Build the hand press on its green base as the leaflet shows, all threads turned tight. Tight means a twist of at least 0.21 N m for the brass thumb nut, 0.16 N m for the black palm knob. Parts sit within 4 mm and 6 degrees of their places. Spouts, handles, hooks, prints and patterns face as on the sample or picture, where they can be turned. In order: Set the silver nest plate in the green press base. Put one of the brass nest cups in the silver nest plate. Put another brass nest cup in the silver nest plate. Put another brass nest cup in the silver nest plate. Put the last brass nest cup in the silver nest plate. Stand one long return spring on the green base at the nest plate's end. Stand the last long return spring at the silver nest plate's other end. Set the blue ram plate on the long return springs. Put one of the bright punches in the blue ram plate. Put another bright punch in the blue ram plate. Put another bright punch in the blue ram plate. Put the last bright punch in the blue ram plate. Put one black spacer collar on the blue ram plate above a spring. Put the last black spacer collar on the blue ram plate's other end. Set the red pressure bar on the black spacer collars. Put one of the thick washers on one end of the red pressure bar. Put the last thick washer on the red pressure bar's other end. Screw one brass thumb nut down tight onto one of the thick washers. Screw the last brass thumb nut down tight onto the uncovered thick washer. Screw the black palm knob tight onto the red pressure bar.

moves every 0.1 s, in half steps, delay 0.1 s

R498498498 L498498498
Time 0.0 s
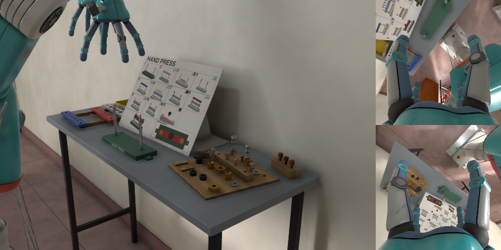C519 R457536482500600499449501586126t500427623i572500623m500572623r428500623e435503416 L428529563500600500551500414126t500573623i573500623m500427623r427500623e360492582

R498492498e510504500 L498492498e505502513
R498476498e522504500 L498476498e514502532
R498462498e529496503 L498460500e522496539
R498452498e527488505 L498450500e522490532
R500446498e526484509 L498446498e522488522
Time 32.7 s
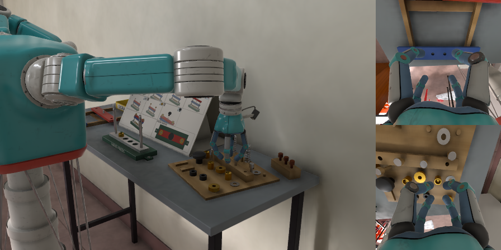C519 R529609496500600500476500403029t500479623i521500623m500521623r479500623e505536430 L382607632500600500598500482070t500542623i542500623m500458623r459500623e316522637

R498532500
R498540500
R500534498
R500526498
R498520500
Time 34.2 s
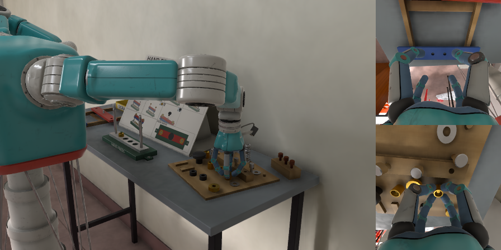C519 R528621496500600500477500403017t500485623i515500623m500516623r484500623e507541432 L382607632500600500598500482070t500542623i542500623m500458623r459500623e316522637

Rt500510496i487500494m500486494r514500494
Rt500510495i486500492m500485492r514500493
hold
Ri486500493m500486493
hold
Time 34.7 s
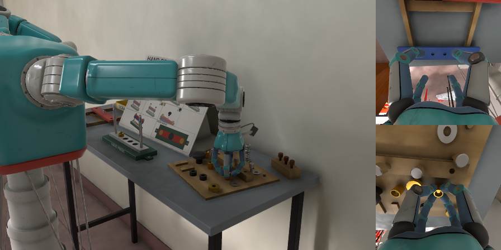C519 R528621496500600500477500403014t500487623i513500623m500514623r486500623e507541432 L382607632500600500598500482070t500542623i542500623m500458623r459500623e316522637

hold
R500486498
R498472500
R494456503
R489442508
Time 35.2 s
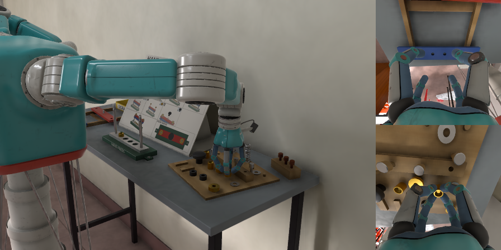C519 R528616496500600500477500403014t500487623i513500623m500514623r486500623e506539431 L382607632500600500598500482070t500542623i542500623m500458623r459500623e316522637

R470436524500498500500
R449436540
R431450554500498500500
R424466561500498500500
R422472563500496502500
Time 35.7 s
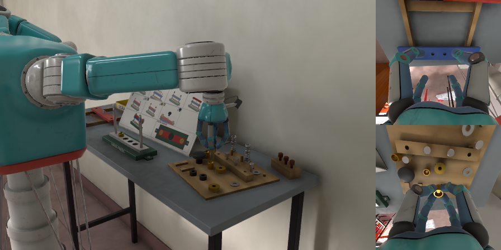C519 R512601510500600500479500402014t500487623i513500623m500514623r486500623e508535437 L382607632500600500598500482070t500542623i542500623m500458623r459500623e316522637

R421472566e514492564
R421474566500498500500
R420476564500496500500
R420476564
R420474564500498500500
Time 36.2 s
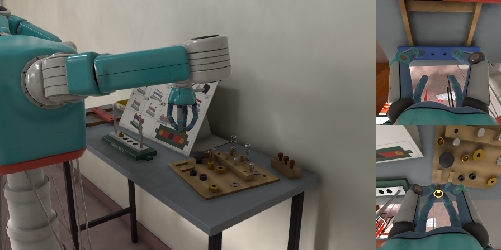C519 R492596527500600500481500402014t500487623i513500623m500514623r486500623e511533457 L382607632500600500598500482070t500542623i542500623m500458623r459500623e316522637

R420472564500498500500
R422474563500496500500
R420474564e481484593
R420474564500498502500
R420474564
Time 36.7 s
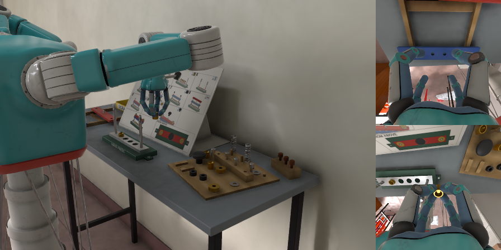C519 R471589546500600500484500401014t500487623i513500623m500514623r486500623e507530483 L382607632500600500598500482070t500542623i542500623m500458623r459500623e317522637

R420476564500496500500
R420478564
R422486563502498500500
R433514553502498502500
R449544540
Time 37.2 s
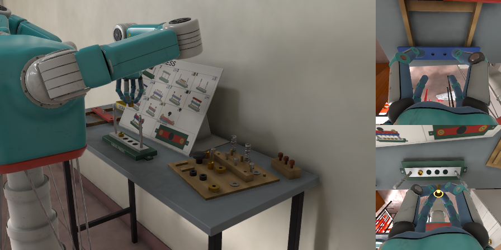C519 R450587563500600500486500401014t500487623i513500623m500514623r486500623e495529506 L382607632500600500598500482070t500542623i542500623m500458623r459500623e317522637

R472568524500498500500
R488578510
R496578503
R500570498i487500494m501487494
R500550498
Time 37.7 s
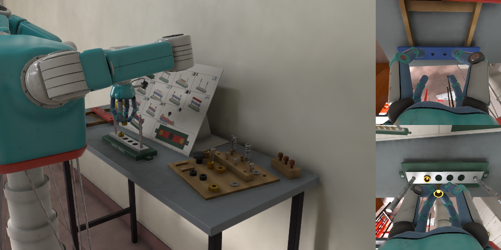C519 R446607566500600500487500401014t500487623i513500623m500514623r486500623e492541512 L382607632500600500598500482070t500542623i542500623m500458623r459500623e317522637

R500528498
R500512498
hold
hold
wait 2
R500506500
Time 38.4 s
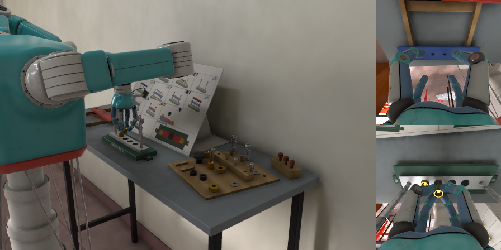C519 R446612566500600500487500401014t500487623i514500623m500514623r486500623e492543512 L382607632500600500598500482070t500542623i542500623m500458623r459500623e317522637

R500516502
R500516502
R498512500
R498512498
R500512498i487501493m501487493r513501494
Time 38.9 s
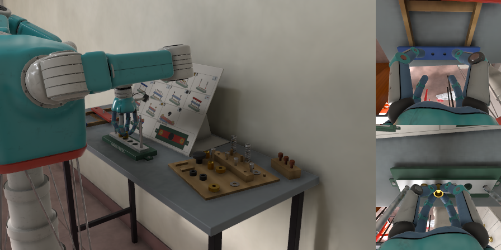C519 R446617567500600500487500401014t500487623i514500623m500514623r486500623e492546513 L382607632500600500598500482070t500542623i542500623m500458623r459500623e317522637

R500510498
R500508500i487501493m501487493r513501494
R498504500i487501493m501487493r513501493
Ri487501493m501487493r513501493
Ri487501493m501487493r513501493
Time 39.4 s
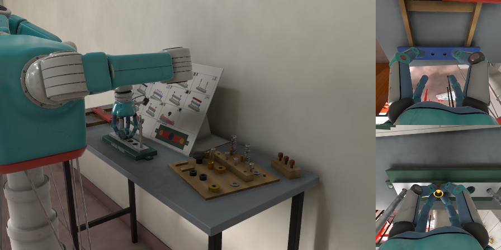C519 R446619567500600500487500401014t500487623i513500623m500514623r486500623e492548513 L382607632500600500598500482070t500542623i542500623m500458623r459500623e317522637

Ri487501494m501487494
Ri487501494m501487494
Rm501487494
Rt500507496i490501495m501490495r510501495
Rt500502499i496500499m500496499r503500499
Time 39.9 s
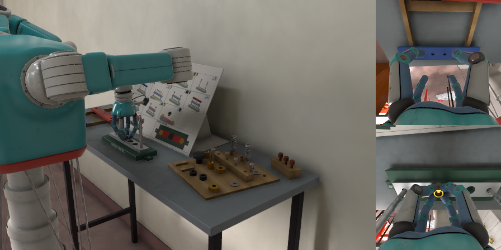C519 R446619567500600500487500401014t500487623i514500623m500515623r486500623e492548513 L382607632500600500598500482070t500542623i542500623m500458623r459500623e317522637

Rt500499500i501500500m500501500r499500500
Rt500498500i502500500m500502500r498500500
Rt500497500i503500500m500503500r497500500
R500498498t500496500i504500500m500504500r496500500
Rt500496500i504500500r496500500
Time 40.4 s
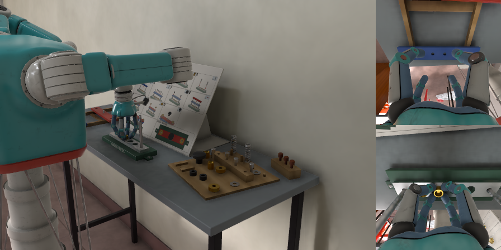C519 R446619567500600500487500401023t500483623i518500624m500518624r482500623e492547513 L382607632500600500598500482070t500542623i542500623m500458623r459500623e317522637

hold
Rr499500500
Rt500499500
R500496500
R500488500
R498474498
R498456498
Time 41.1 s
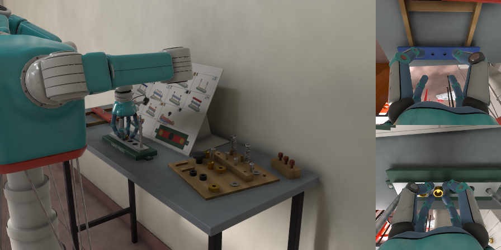C519 R446617567500600500487500401027t500480623i520500624m500520624r480500623e492546513 L382607632500600500598500482070t500542623i542500623m500458623r459500623e317522637

R498440498
R498420498
R502404498
R510402490
R525410479500498500500t500498500i502500500m500501500r498500500
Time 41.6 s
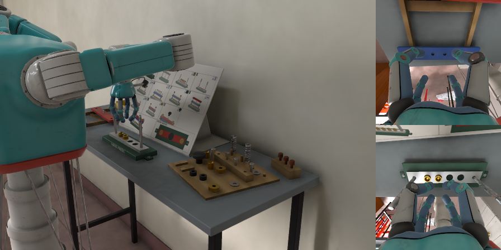C519 R447594566500600500487500401027t500480623i520500624m500520624r480500623e493534510 L382607632500600500598500482070t500542623i542500623m500458623r459500623e317522637

R548442462500494500500
R568476449500492500500t500499500
R579504442500492500500
R581518442500492500500
R579522442498492500500e537506418
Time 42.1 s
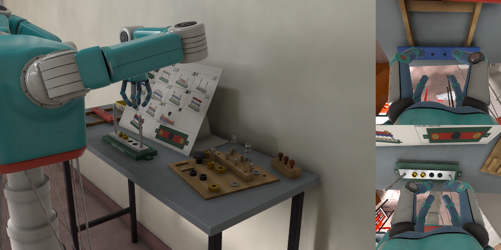C519 R463588554500600501493501400029t500479623i522500624m500521624r479500623e505531491 L382607632500600500598500482070t500542623i542500623m500458623r459500623e317522637

R579522442500492498500e531506417
R579522442500490498500
R579522442500490500500
R579522442500492500500
R578522440500492500500
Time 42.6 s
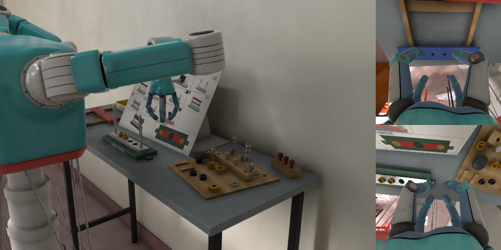C519 R488596536500600500502500400029t500479623i522500624m500521624r478500623e511535468 L382607632500600500598500482070t500542623i542500623m500458623r459500623e316522637

R578522440500492500500
R579522442500492498500
R579522442500492498500
R575524445500492500500
R566526451500494500500
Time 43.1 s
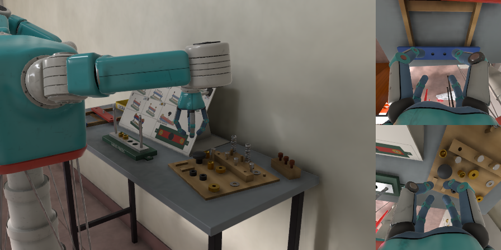C519 R509603520500600500510500400029t500479623i522500624m500521624r478500623e511537448 L382607632500600500598500482070t500542623i542500623m500458623r459500623e316522637

R554526461500494498500e494500471
R534522475e497502484 Le500498500
R514516489500498500500
R505508495
R500504498
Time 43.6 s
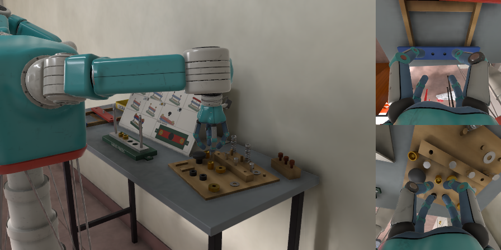C519 R518609514500600500513500401029t500479623i522500624m500521624r478500623e510539443 L382607632500600500598500482070t500542623i542500623m500458623r459500623e317522637

hold
hold
hold
R498506500
R498516500
R498530500
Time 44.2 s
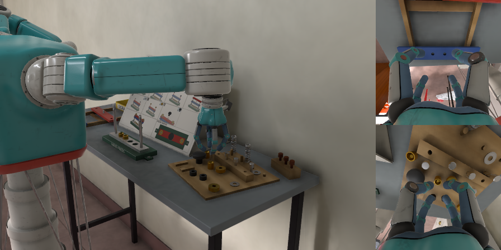C519 R517611514500600500513500401029t500479623i522500624m500521624r478500623e510540444 L382607632500600500598500482070t500542623i542500623m500458623r459500623e317522637

R496538501
R496534501
R498524500
R500518498
R500516498
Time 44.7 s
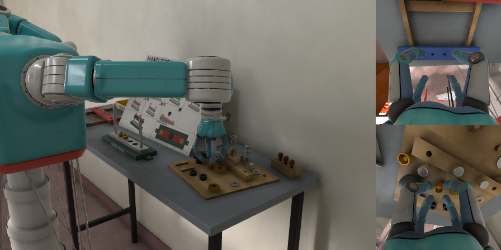C519 R517619514500600500513500401029t500479623i522500624m500521624r478500623e511544445 L382607632500600500598500482070t500542623i542500623m500458623r459500623e317522637

hold
hold
Rt500505500i494500500m500495500r505500500
Rt500511500i488500500m500494500r512500500
Ri493500500m500494500
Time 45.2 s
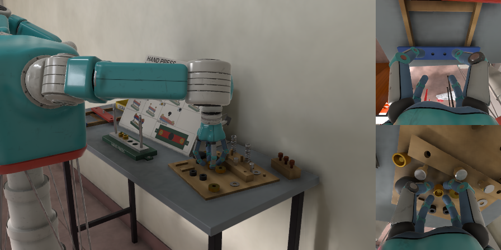C519 R517621514500600500513500401022t500483623i518500624m500518624r482500624e511545445 L382607632500600500598500482070t500542623i542500623m500458623r459500623e317522637

Rt500506500i493500499m500493500r506500500
Rt500502499m500497499r503500499
Rt500505497i490500496m500493496r508500496
Rt500509495i486500493m500488493r513500493
Rt500511494i484500491m500486492r516500491
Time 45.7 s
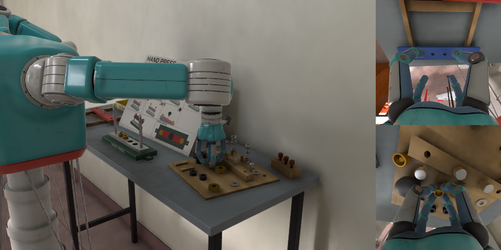C519 R517621514500600500513500401014t500487623i514500624m500515623r487500624e511545445 L382607632500600500598500482070t500542623i542500623m500458623r459500623e317522637

Ri484500491
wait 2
R498488500
R498476500
R496458501
R489444504
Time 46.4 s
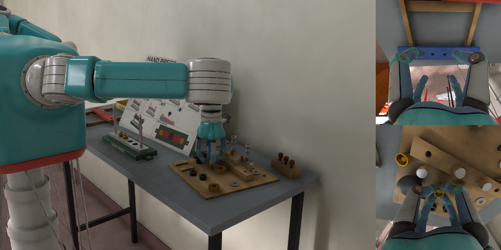C519 R517617514500600500513500401014t500488623i514500624m500515623r487500624e510543445 L382607632500600500598500482070t500542623i542500623m500458623r459500623e317522637

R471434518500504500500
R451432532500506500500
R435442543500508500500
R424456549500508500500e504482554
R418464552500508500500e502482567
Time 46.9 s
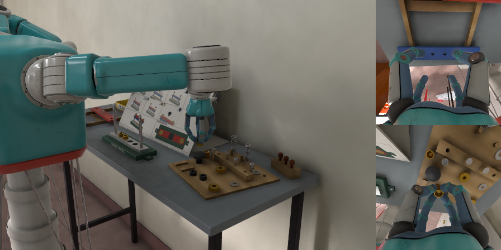C519 R505602522500600500508500400014t500488623i514500624m500515623r487500624e511536453 L382607632500600500598500482070t500542623i542500623m500458623r459500623e317522637

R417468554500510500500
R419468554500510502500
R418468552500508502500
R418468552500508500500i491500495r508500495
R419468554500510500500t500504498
